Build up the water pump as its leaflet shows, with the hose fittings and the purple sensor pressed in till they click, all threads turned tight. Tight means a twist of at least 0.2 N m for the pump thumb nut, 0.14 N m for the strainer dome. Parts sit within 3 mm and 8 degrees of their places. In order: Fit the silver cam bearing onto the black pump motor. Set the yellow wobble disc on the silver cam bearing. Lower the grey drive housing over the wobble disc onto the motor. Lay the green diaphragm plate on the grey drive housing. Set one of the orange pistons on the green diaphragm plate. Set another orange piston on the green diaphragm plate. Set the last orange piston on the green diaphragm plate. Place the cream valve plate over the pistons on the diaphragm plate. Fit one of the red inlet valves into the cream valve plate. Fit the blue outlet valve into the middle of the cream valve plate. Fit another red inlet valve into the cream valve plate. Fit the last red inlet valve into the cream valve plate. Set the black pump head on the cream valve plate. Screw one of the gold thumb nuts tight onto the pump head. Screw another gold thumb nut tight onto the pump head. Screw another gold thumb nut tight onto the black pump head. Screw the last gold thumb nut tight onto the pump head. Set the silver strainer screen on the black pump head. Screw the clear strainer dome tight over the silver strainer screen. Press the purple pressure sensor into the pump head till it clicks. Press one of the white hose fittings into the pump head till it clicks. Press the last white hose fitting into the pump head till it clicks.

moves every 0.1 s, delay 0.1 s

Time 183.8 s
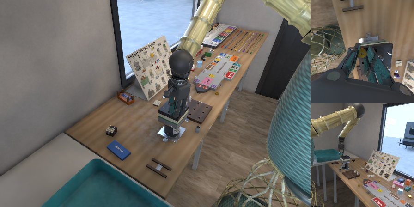C539 R521633407500600500455500589022e584509485

R499500500500538499500e498487488
R499500500500538500500e499486487
R500500501501537500500
R500500501501537500500e498484485
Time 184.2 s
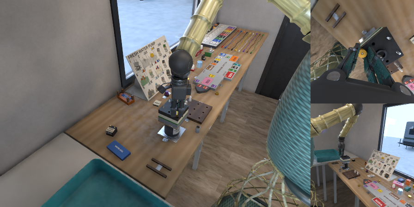C539 R521633407500600500511500599022e584503480

R500500501501538500500
R500500501501538500500e498483482
R500500501501538500500
R500500501501538500500
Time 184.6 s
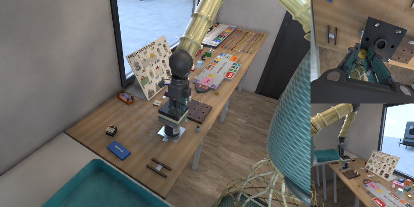C539 R521633407500600499563501577022e583496473

R500500502501529500500e498486482
R500500502501515499500
hold
hold
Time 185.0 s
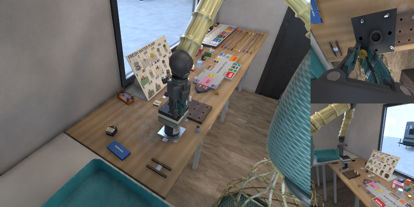C539 R521633407500600500588501547022e582491466

R500500501501511500500
R500500502501521500500
R500500501501516500500
hold
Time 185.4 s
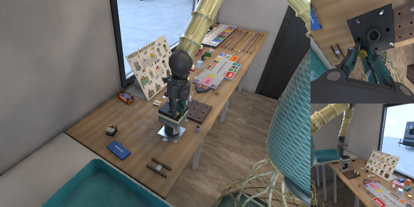C539 R521633407500600500595500532022e582489463

hold
R501500501500508500500e500498498
R501500501500513500500
R500500501500509500500
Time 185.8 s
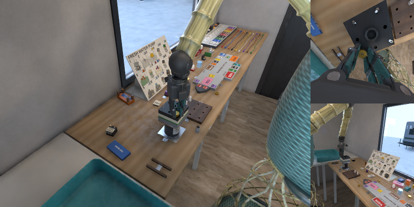C539 R521633407500600500598500520022e582487461

hold
hold
R500500501501501500521
hold
